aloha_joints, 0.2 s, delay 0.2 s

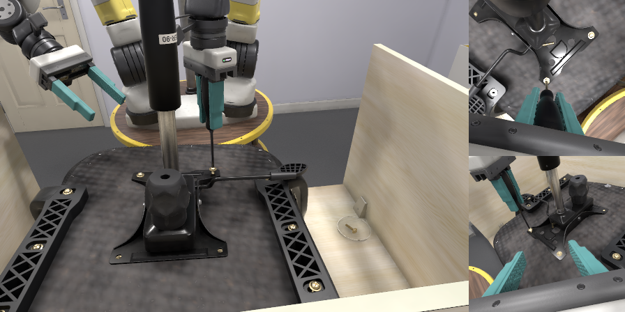R joints -15 -11 -45 137 51 55 -121, 434 -173 369, 47 68 -57, 82 -57 0, 74. L joints -12 10 9 109 -10 61 -35, 497 42 349, 5 -4 -100, -87 -49 -3, 27. Camera 1071 21 645, -82 10 -56, 13 99 -2
[-0.205, 0.170, 0.156, 1.907, -0.183, 1.069, -0.614, 0.25, -0.254, -0.185, -0.788, 2.387, 0.896, 0.963, -2.110, 0.67]

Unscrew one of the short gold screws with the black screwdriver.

[-0.279, 0.164, 0.065, 1.916, -0.163, 1.051, 0.229, 0.00, -0.254, -0.185, -0.788, 2.388, 0.896, 0.963, -2.110, 0.67]
